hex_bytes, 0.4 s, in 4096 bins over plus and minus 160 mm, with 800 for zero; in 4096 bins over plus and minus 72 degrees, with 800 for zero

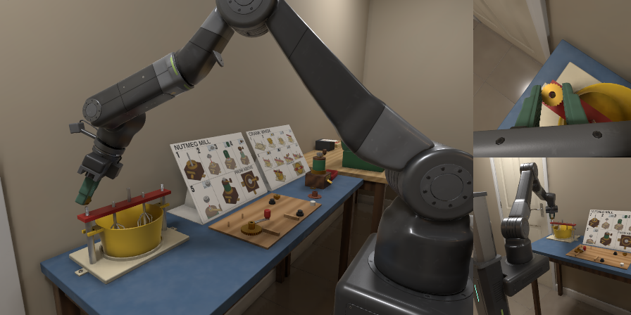R -371 240 666, -50 87 -2, -4 0 100, 25. Base. Camera 434, 0 21 98, 100 0 0

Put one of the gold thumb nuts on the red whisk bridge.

7EA80C7FB800800800FFF800800800
